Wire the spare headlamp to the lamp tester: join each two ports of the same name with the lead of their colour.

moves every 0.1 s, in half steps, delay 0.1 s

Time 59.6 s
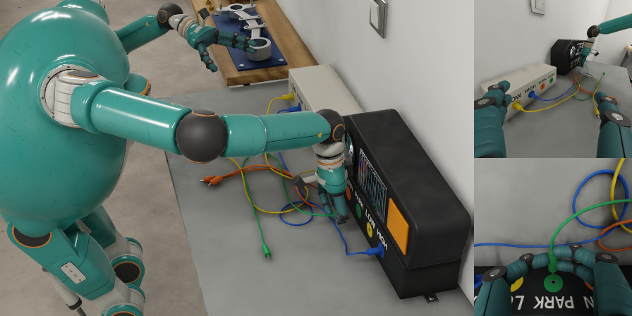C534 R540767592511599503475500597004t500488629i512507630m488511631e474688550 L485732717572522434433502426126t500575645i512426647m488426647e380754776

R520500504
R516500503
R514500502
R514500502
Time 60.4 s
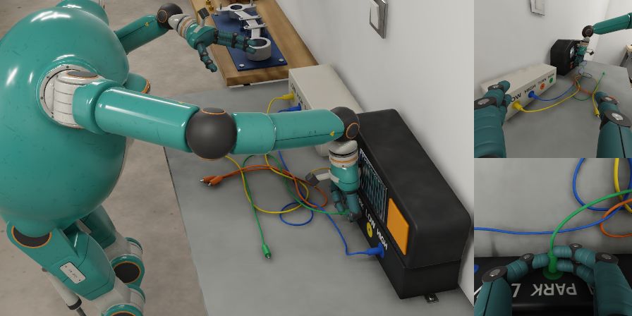C534 R546767593510599503476500597004t500488629i512507630m488511631e478690556 L484732717572522434433502426126t500575645i512426647m488426647e380754776

R522498505
R520498504
R512498503
R504498502
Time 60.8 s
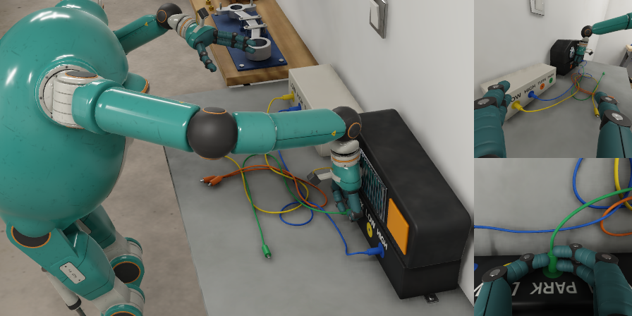C534 R547767593509600503476500597004t500488629i512507630m488511631e478691557 L484732717572522434433502426126t500575645i512426647m488426647e380754776

R500498500
R497498501
hold
hold
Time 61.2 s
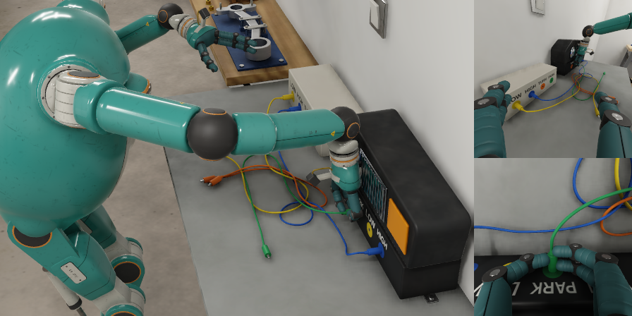C534 R546767593510599503476500597004t500488629i512507630m488511631e478690555 L485732717572522435433502426126t500575645i512426647m488426647e380754776

hold
Rt500522483i500482489m500480487
Rt500512491i500493495m500490493
Rt500498498i500506499m500503498
R498500499t500493501i500511501m500508500
Rt500492501i500512501m500509500
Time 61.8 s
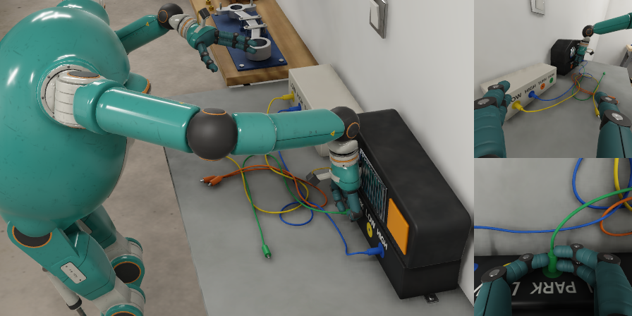C534 R546767593510599503476499597008t500486629i512510629m488512630e478690555 L485733717572522434433502426126t500575645i512426647m488426647e380754776

Rt500493501i500508501
Rt500497500i500503500m500502500
Rt500501500
Rt500501500i500499500
R500500500
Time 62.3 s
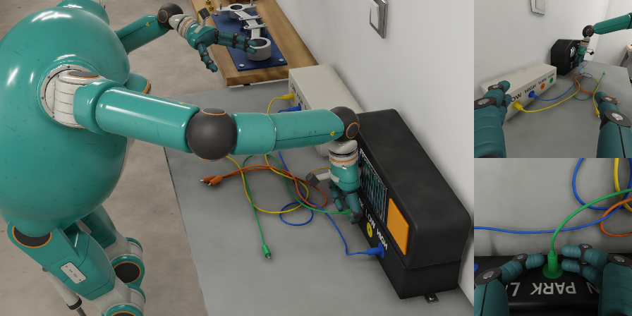C534 R546767593510599503476499597021t500480629i512519630m488519631e477690555 L485733717572522434433502426126t500575645i512426647m488426647e380754776

R496492500
R486480496
R474470491498506499500e481472479
R458468486498516499500e471468467
R454474484500526500500e469472467
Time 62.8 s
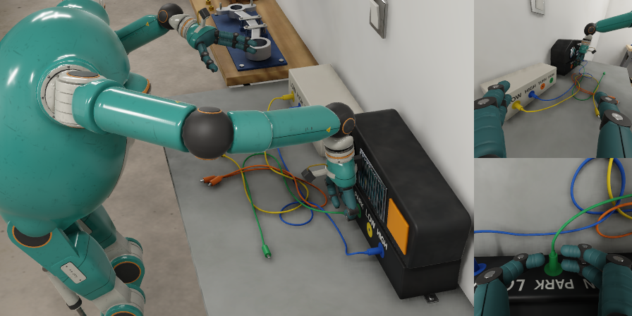C534 R543763592511599502478500597021t500480629i512518630m488519631e475687552 L485732717572522434433502426126t500575645i512426647m488426647e380754776

R463486486500532500500
R471490487500536500500t500499500i500502500m500501500
R469494486500538500500
R469494486500536500500
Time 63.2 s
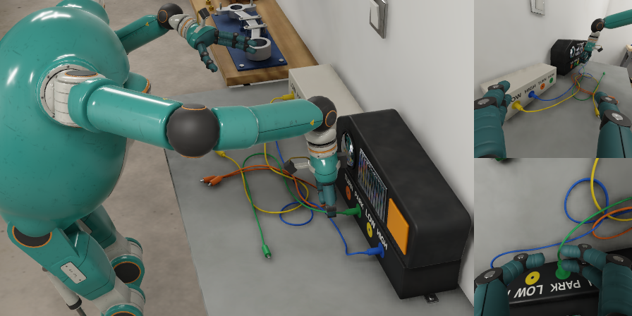C534 R534759589511599499501500600021t500480629i512519630m488519631e469682546 L485733717572522434433502426126t500575645i512426647m488426647e380754776

R470496489500536500500m500501500
R470496489500538500500
R471496487498538499500
R471498487498536499500
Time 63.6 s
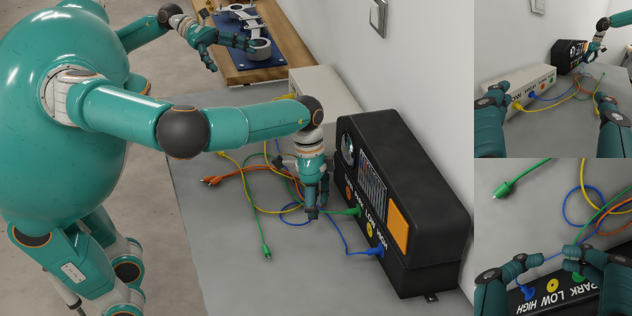C534 R528758586511599496529501596023t500479629i512520630m488520631e465681542 L485733717572522434433502426126t500575645i512426647m488426647e380754776

R469498486501536498500
R469500486501536498500
R471500485500536500500
R471500487500538500500e486488492
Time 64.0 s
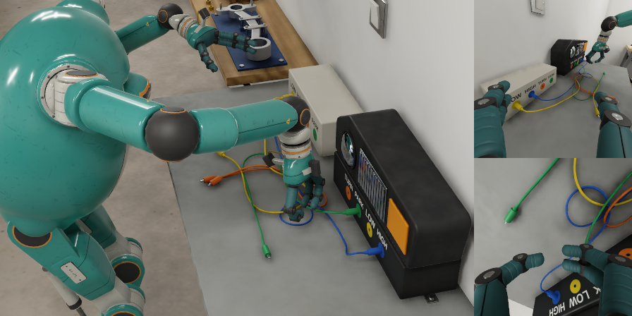C534 R521758583511599492554500584024t500479629i512520630m488520631e461679539 L485732717572522434433502426126t500575645i512426647m488426647e380754776

R469500486500538500500
R471500487500536500500
R470502485498536499500
R471500487498536499500
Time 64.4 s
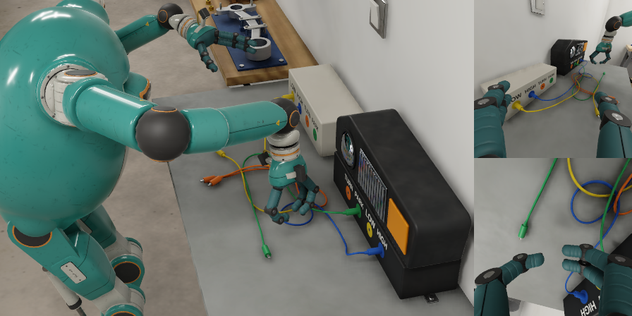C534 R514758580509599490576500565024t500479629i512520630m488520631e457678536 L485732717572522434433502426126t500575645i512426647m488426647e380754776

R471500487500536500500
R469500486500538500500
R467502486500538500500
R469502486500530500500
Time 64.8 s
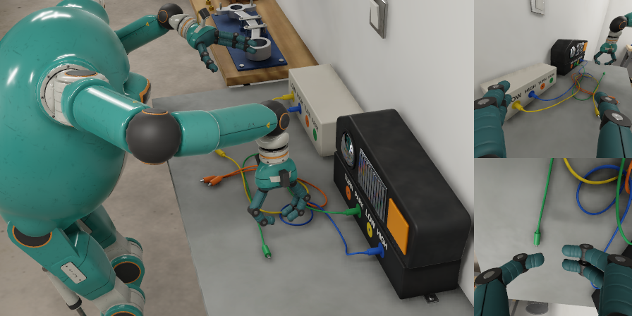C534 R507758576506599487591500541024t500479629i512520630m488520631e454677534 L485733717572522434433502426126t500575645i512426647m488426647e380754776

R469500486500522500500
R474500489500512500500
R488500493500504500500
hold
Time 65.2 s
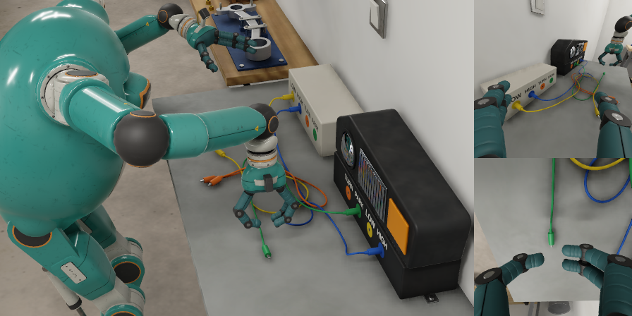C534 R501758573504599486597500525024t500479629i512520630m488520631e449676531 L485732717572522434433502426126t500575645i512426647m488426647e380754776

R502500501
hold
hold
R499526502
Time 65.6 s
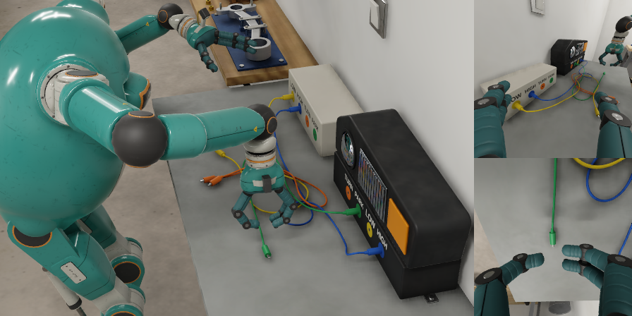C534 R500758573503599486597500524024t500479629i512520630m488520631e449676531 L485733717572522434433502426126t500575645i512426647m488426647e380754776

R501554503
R501564503
R499558502
R497546501e515510506
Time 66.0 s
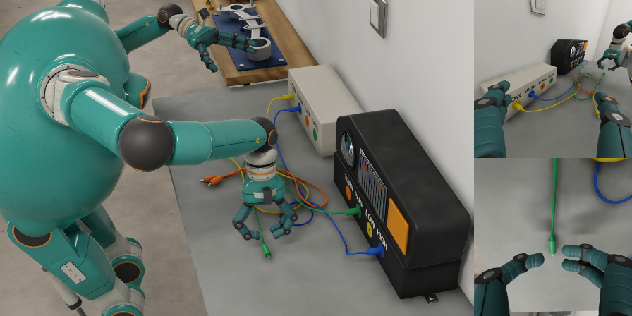C534 R501767574503599486597500524024t500479629i512520630m488520631e452680532 L485733717572522434433502426126t500575645i512426647m488426647e380754776

R500532500t500504500i500496500m500496500
R502520501t500505500i500495500m500495500
R501514498498502499500m500495500
Rt500503500i500495500m500495500
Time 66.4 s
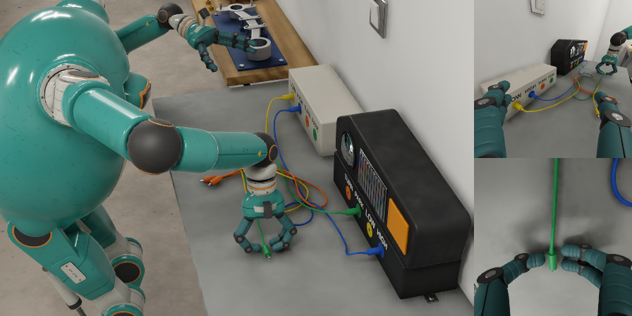C534 R501775574503599486597500524018t500482629i512518630m488518631e454682533 L485732717572522434433502426126t500575645i512426647m488426647e380754776

R498504499500500500500t500503500i500496501m500495500
Ri500496501m500495500
Rt500501500i500496501m500498500
Rt500498500i500496501m500500499
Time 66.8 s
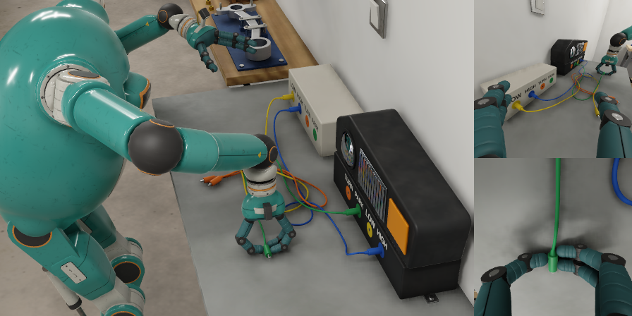C534 R501776574504599486597499524010t500485630i512512629m488513631e455682533 L485733717572522434433502426126t500575645i512426647m488426647e380754776

Ri500496501
Rt500505497i500498499m500495498
Rt500516490i500492495m500487493
R496502498t500523483i500486490m500481488
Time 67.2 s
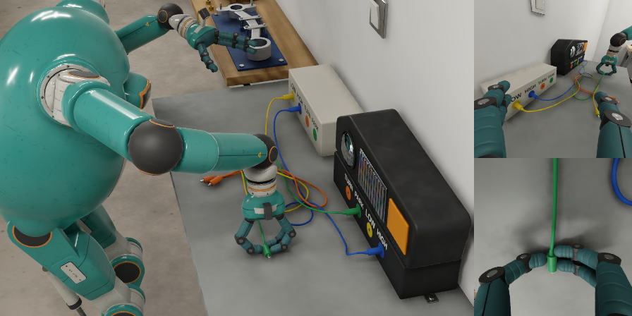C534 R501776574504599486597499524009t500484629i512509630m488512630e454682533 L485733717572522434433502426126t500575645i512426647m488426647e380754776

R498494499t500523482i500482488m500480487
R499484502i500482489
R501472507t500523483m500479487
R503464514500498500500t500520485i500484491m500481489
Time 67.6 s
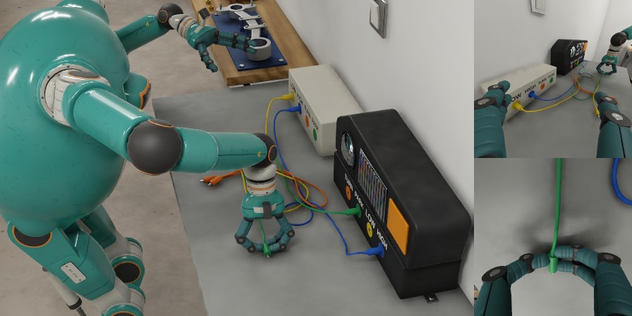C534 R501774574504599486597500524005t500488628i512509628m488511630e454682533 L485733717572522434433502426126t500575645i512426647m488426647e380754776

R506450531500492496500t500518488i500486493m500483491
R507438549500484491500
R506448557499476488500
R505466559499470487500
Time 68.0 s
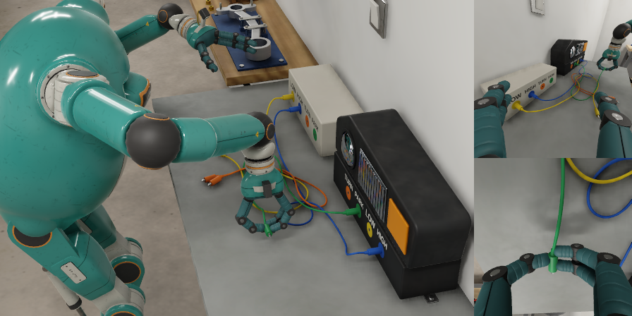C534 R502764580508599486595496530005t500488629i512509630m488511631e454679534 L485732717572522434433502426126t500575645i512426647m488426647e380754776

R505478559498468484500
R504484561498468484500
R505488563497468486500e528494521
R506492566497466486500
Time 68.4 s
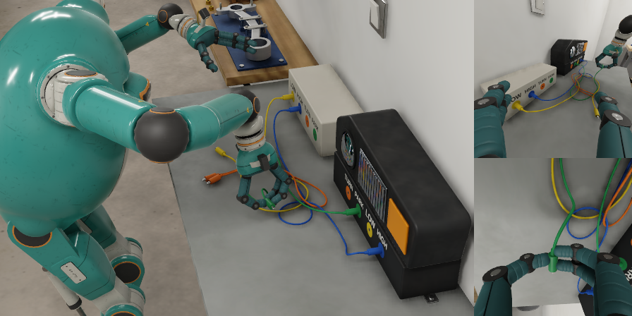C534 R503758593523597488585487551005t500488629i512509630m488511631e458678537 L485733717572522434433502426126t500575645i512426647m488426647e380754776

R506494566497466488500
R504498565498466490500
R505496568497464492500
R507498569494464493500
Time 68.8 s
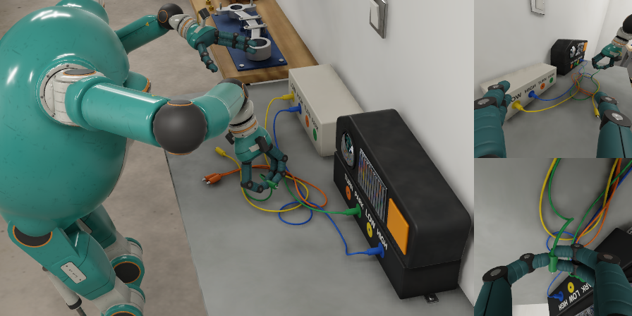C534 R504756608534594493567481572005t500488629i512509630m488511631e466678543 L485733717572522434433502426126t500575645i512426647m488426647e380754776

R509498569493464495500e542498549
R512500568494466499500
R512500568493466501500
R512500568492464503500
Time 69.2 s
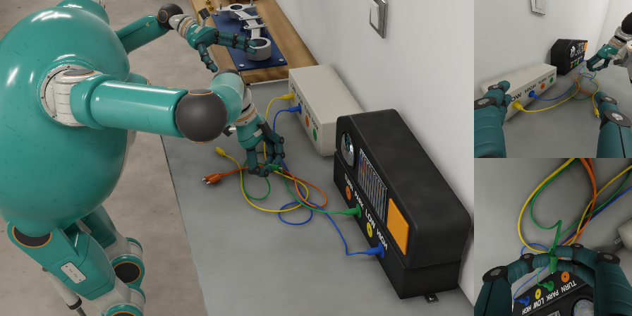C534 R506756623538592499544483588005t500488629i512509630m488511631e475679553 L485733717572522435433501426126t500575645i512426647m488426647e380754776

R511504566493464506500
R511506564492466508500
R513506565492466509500
R513506565493466512500
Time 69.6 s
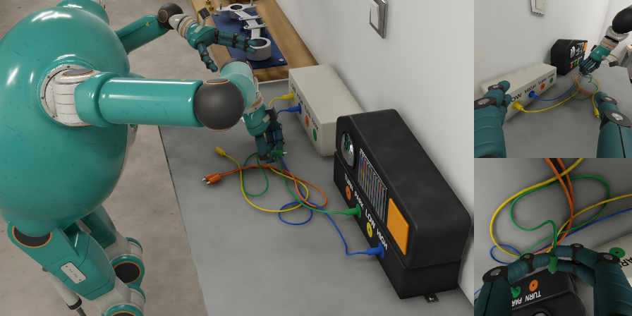C534 R508756638534594503520490598005t500488629i512509630m488511631e482680565 L485732717572522435433502426126t500575645i512426647m488426647e380754776

R515506561492468514500
R517508560492468514500e521504562
R518512558494468515500e518508563
R521516557494468515500
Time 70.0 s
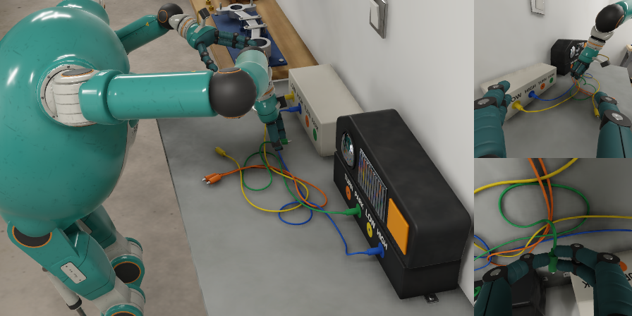C534 R511758652523597504495497600005t500488629i512509630m488511631e487681579 L485732717572522435433502426126t500575645i512426647m488426647e380754776

R527526562494472513500
R536534564495478511500
R532534547498488505500t500519486i500485490m500482489
R524526526t500520485i500484490m500481488
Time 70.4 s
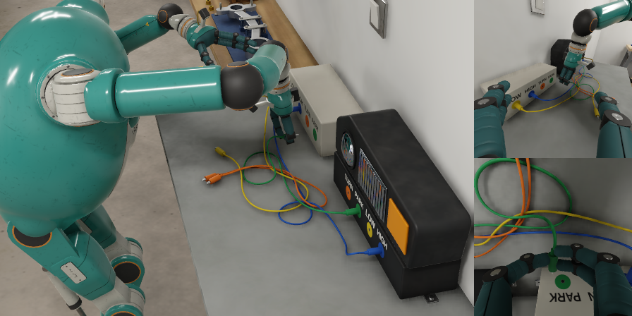C534 R517764666512599503475500597005t500488629i512509630m488511631e491687594 L485733717572522435433502426126t500575645i512426647m488426647e380754776

R513514510t500521484i500483489m500480487
hold
hold
hold
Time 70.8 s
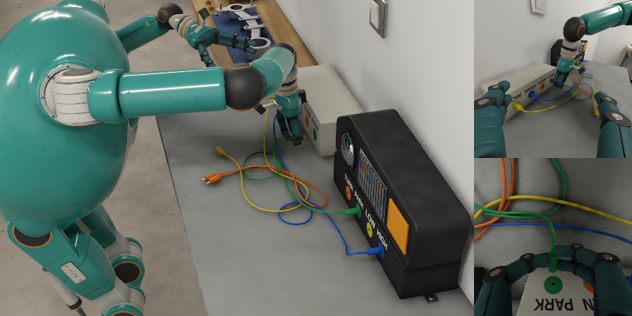C534 R520767670512599503473500596005t500488629i512509630m488511631e491690599 L485732717572522434433502426126t500575645i512426647m488426647e380754776

hold
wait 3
R512500503
R521500507501500498500
R525500507
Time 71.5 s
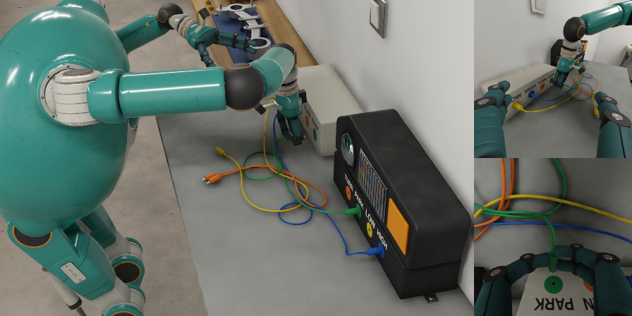C534 R521767670512599503473500596005t500488629i512509630m488511631e491690599 L485732717572522434433502426126t500575645i512426647m488426647e380754776

R524498506
R520500504
R516500503
R516500503
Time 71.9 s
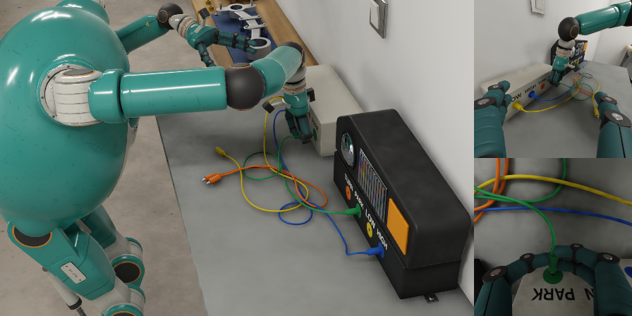C534 R526767671513599504473500596005t500488629i512509630m488511631e491692602 L485732717572522434433502426126t500575645i512426647m488426647e380754776

R515498505
R518498504t500523482i500481488m500478486
R523500503t500524481i500480487m500477485
R526498505
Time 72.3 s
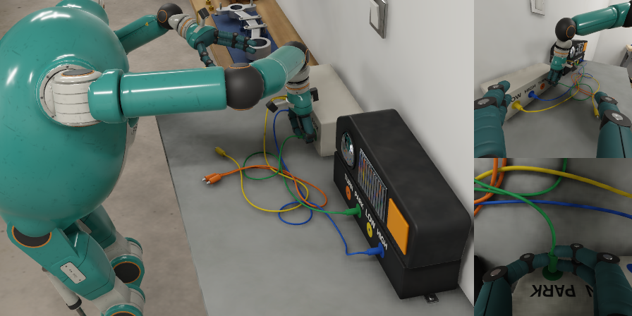C534 R528767672512599503473500596004t500488629i512509630m488511631e491692603 L484732717572522434433502426126t500575645i512426647m488426647e380754776

R524500504t500524480
hold
hold
R514500502e500490500
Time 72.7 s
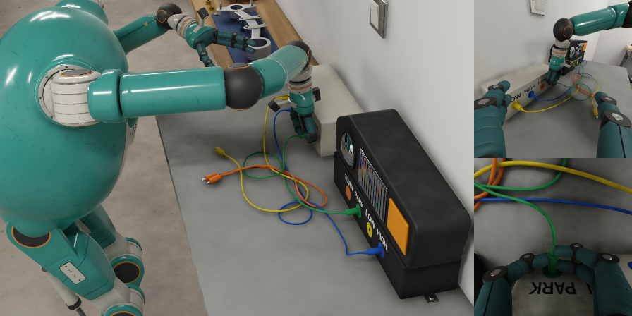C534 R529767672512599503473500596004t500488629i512509630m488511631e491693605 L484732717572522434433502426126t500575645i512426647m488426647e380754776

R507500499
R503500499
R500500500
R500500500
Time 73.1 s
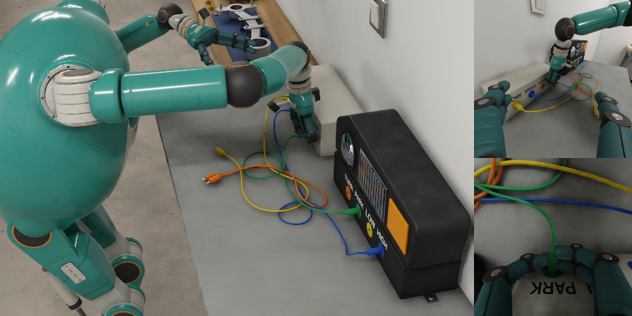C534 R529767672513599504473500596004t500488629i512509630m488511631e491692604 L485732717572522435433502426126t500575645i512426647m488426647e380754776

hold
Rt500522483i500482489m500479487
Rt500519486i500485491m500482489
Rt500518487
hold
Ri500486491m500482490
Rt500513491i500491494m500488493
Rt500502497i500502498m500499497
Rt500494500i500509500m500507499
Rt500492501i500510501m500508500
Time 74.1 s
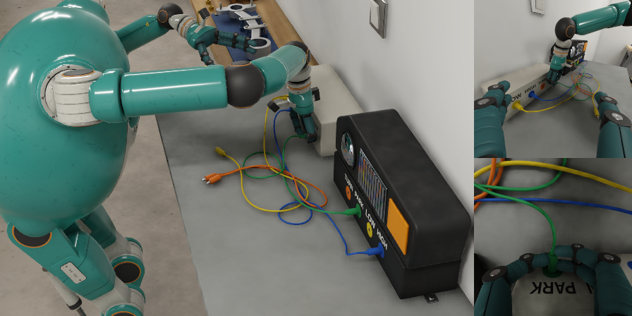C534 R529767672513599504473500596007t500487629i512510630m488512631e491691604 L485733717572522434433502426126t500575645i512426647m488426647e380754776

Rt500492501i500509501m500508500
Rt500496500i500504500m500504500
Rt500499500i500501500m500501500
Rt500501500
Rm500499500
R498496499
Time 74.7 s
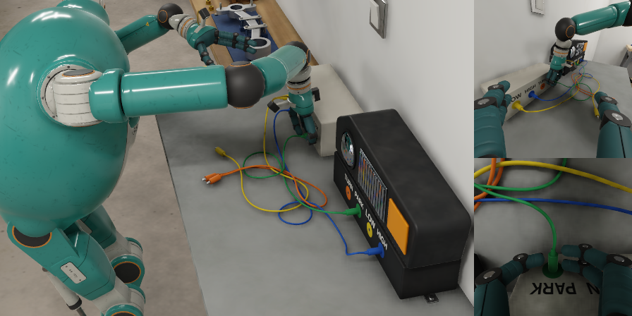C534 R529767672513599504473500596022t500480629i512519630m488519631e491692603 L485732717572522434433502426126t500575645i512426647m488426647e380754776

R490484498
R477472497500498500500
R463468495500488500500
R452470494500478500500
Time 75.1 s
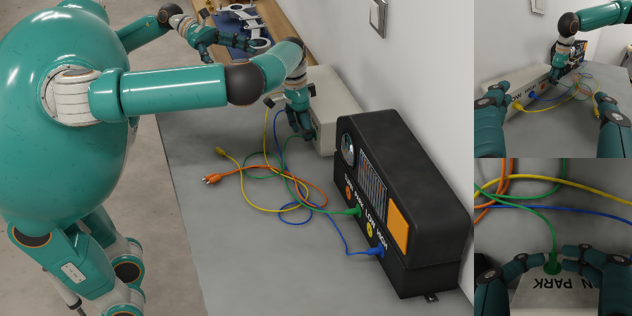C534 R526763671513599504471500596021t500480630i512519631m488519630e491689602 L485732717572522434433502426126t500575645i512426647m488426647e380754776

R456480496500468500500
R466488498500464500500t500498500i500501500m500501500
R470494498500462500500
R470494498500462500500t500499500e498490484
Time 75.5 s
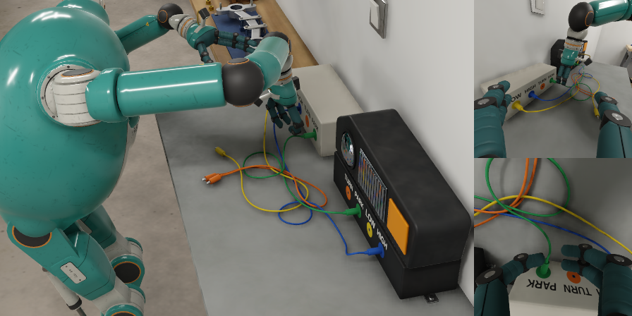C534 R517759670512599507449500586022t500480630i512519631m488519630e491686596 L485733717572522434433502426126t500575645i512426647m488426647e380754776

R470496498499462502500m500501500
R470496498499462502500
R471498496500462500500
R470498498500462500500
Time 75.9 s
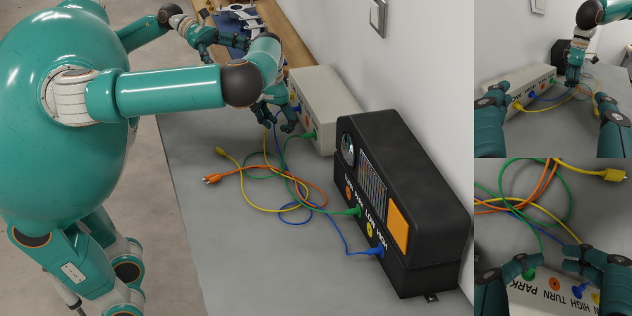C534 R510758670509599510426500567024t500479630i512520631m488520631e490685592 L485732717572522434433502426126t500575645i512426647m488426647e380755776

R470498498500462500500
R470498498500462500500
R470500498500462500500
R470500500501462503500e498496490
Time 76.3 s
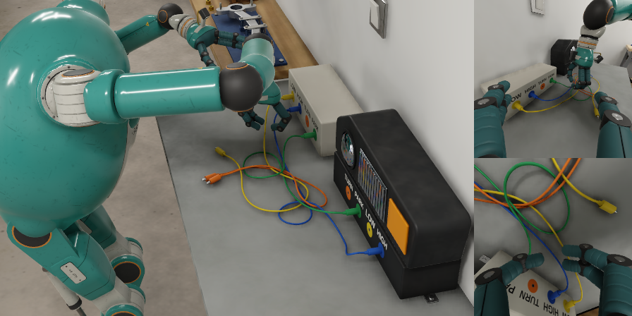C534 R503758669506599513410500543024t500479630i512520631m488520631e490685589 L485732717572522434433502426126t500575645i512426647m488426647e380755776

R470500500501462503500
R470498498500464500500
R469502497500464500500
R470500498500462500500
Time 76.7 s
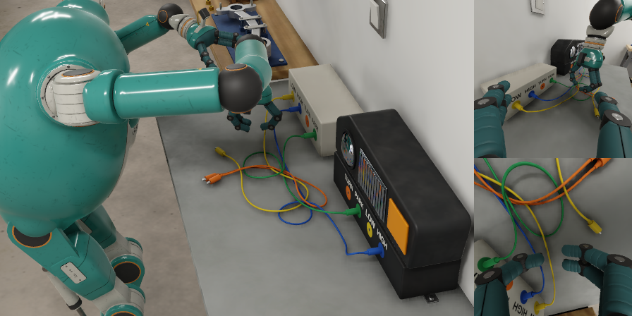C534 R496758669502599514401500516024t500479630i512520631m488520631e490685588 L485733717572522434433502426126t500575645i512426647m488426647e380754776

R470500498500462500500
R470500498500462500500
R470502500500462500500
R470502500500462500500
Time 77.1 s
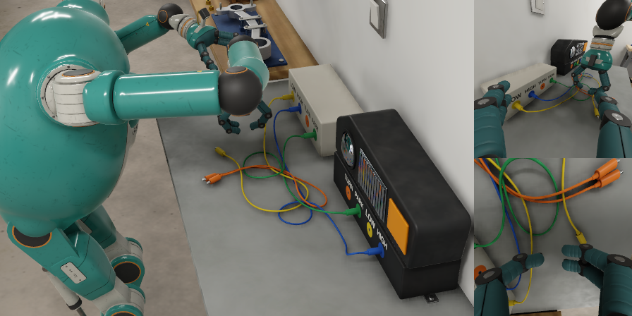C534 R490758668498599514401500486024t500479630i512520631m488520631e490686586 L485733717572522434433502426126t500575645i512426647m488426647e380754776

R470500500500462500500e499496502
R470500500500462500500
R470502500500462500500
R468504499499464502500
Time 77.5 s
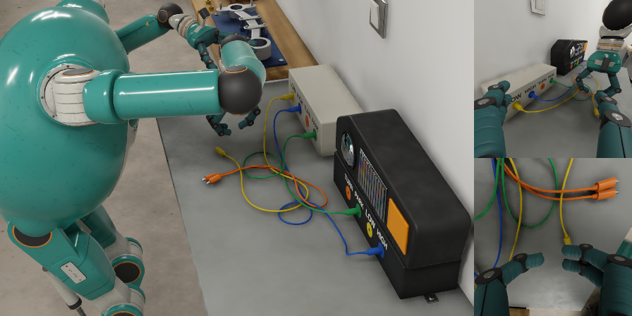C534 R483758668494599513409500458024t500479630i512520631m488520631e490686587 L485732717572522434433502426126t500575645i512426647m488426647e380754776

R466500498500472500500
R467500496500482500500
R479500497
hold
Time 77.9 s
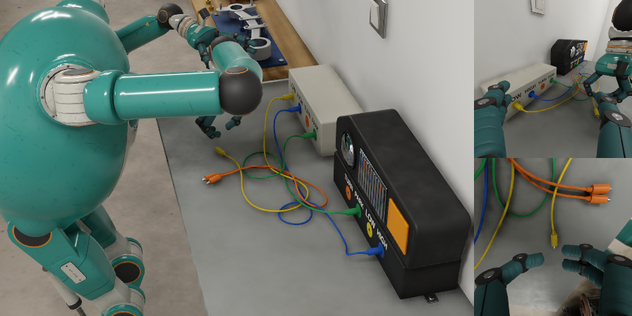C534 R476758667492599512419500442024t500479630i512520631m488520631e490686588 L485733717572522434433502426126t500575645i512426647m488426647e380754776

hold
hold
hold
R499526502
R499552502
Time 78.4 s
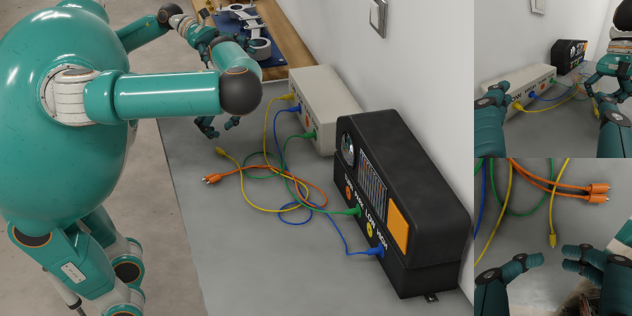C534 R475759668492599512419500442024t500479630i512520631m488520631e490687588 L485732717572522434433502426126t500575645i512426647m488426647e380754776

R498562499e504532506
R498558499e502528505
R500544500
R500530500t500504500i500496500m500496500
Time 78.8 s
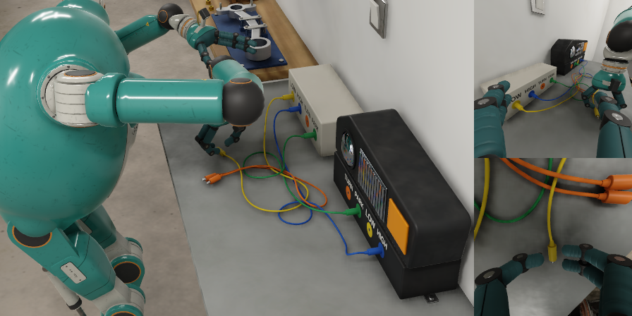C534 R475771668491599512419500442024t500479630i512520631m488520631e491693589 L485732717572522434433502426126t500575645i512426647m488426647e380754776

R500522500t500505500i500495500m500495500
R500514500t500505500i500495500m500495500
Ri500495500m500495500
Rt500503500i500495501m500495500
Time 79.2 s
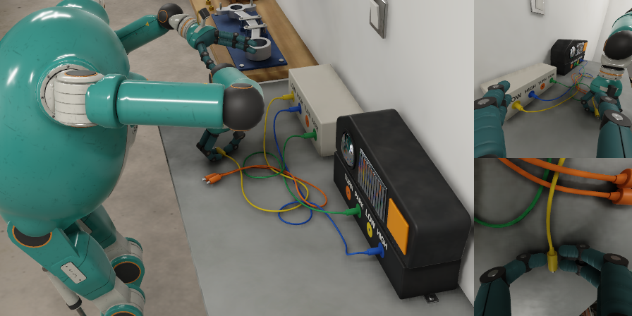C534 R475775668491599512419500442014t500484630i512515630m488515631e491697590 L485732717572522434433502426126t500575645i512426647m488426647e380754776

Rt500503500i500496501m500495500
Rt500499500i500496501m500498500
Rt500499499i500500501
Rt500509494i500494497m500492496
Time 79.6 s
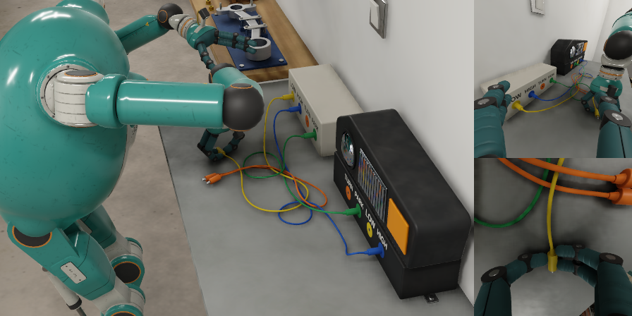C534 R475775668491599512419500442010t500484630i512511630m488512631e491697590 L485733717572522434433502426126t500575645i512426647m488426647e380754776

Rt500519487i500487492m500485491
Rt500524482i500482487m500481486
Rt500523483i500481488m500480487
R500494500i500481488
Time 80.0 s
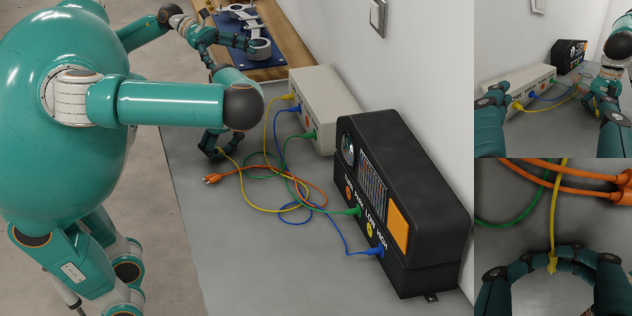C534 R475775668491599512419500442005t500488628i512510629m488510630e491697590 L485733717572522434433502426126t500575645i512426647m488426647e380754776

R501484498m500479487
R504472495t500523482i500480487
R507464488m500478486
R518450469503506499500
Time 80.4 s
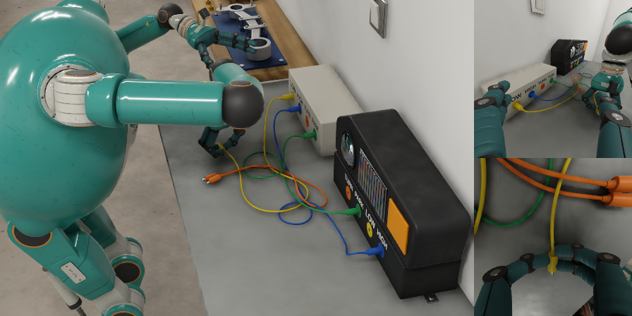C534 R476771667492599512419500442004t500488629i512509630m488511630e490695589 L485732717572522434433502426126t500575645i512426647m488426647e380754776

R530440452504516495500
R531450444504526491500
R528466445505530489500t500524481i500480487e477468433
R528478445507532490500e472474433
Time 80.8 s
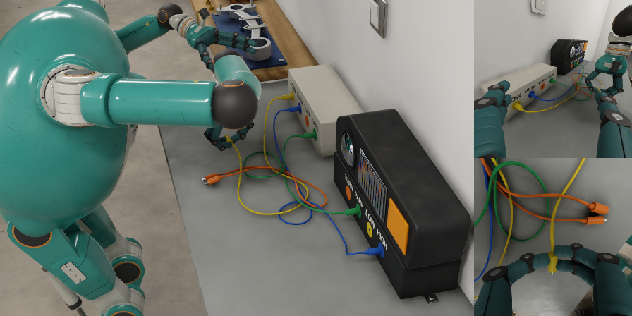C534 R482760657498599516411506454004t500488629i512509630m488510631e487687576 L485732717572522434433502426126t500575645i512426647m488426647e380754776

R528484445507534490500
R530488446507536490500
R531492444506536492500
R532492442506534492500
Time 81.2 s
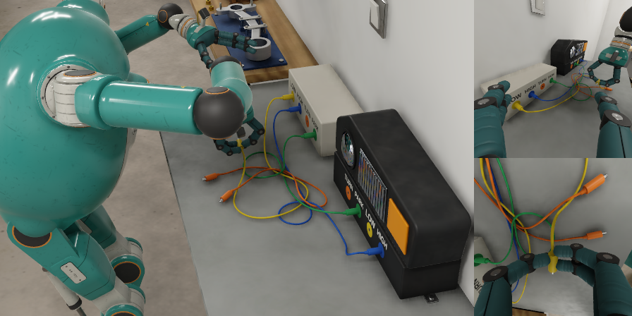C534 R489757645511597520403515480004t500488629i512509630m488511631e481683562 L485732717572522434433502426126t500575645i512426647m488426647e380754776

R530494441506534492500
R530498441507536494500
R532498442506536496500
R534498443506536496500
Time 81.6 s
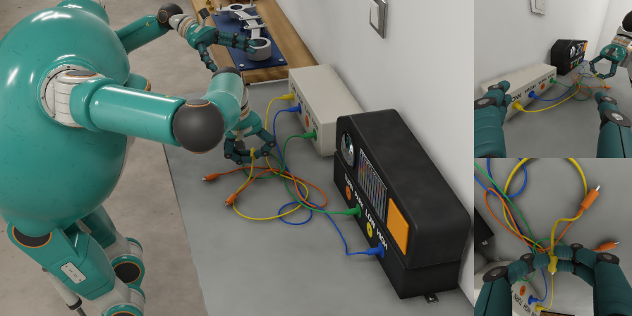C534 R496756632521596520402520507004t500488629i512509630m488511631e472682549 L485732717572522434433502426126t500575645i512426647m488426647e380754776

R534498443506536496500
R535500441506536501500
R536500442505536502500
R536500444505534502500e472490479
